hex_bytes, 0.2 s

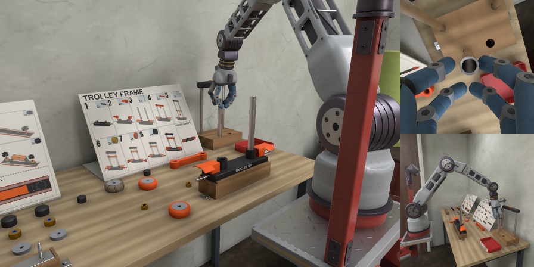R 89 235 1231, -8 98 20, 93 0 36, 26, tips 18 -21 147, 18 20 147, -18 10 147, -18 -8 147. Base. Camera 426, 0 28 96, 100 0 0

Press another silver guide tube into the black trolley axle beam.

800800800800800800CBC8008008008008008008007DC800800817800800800800
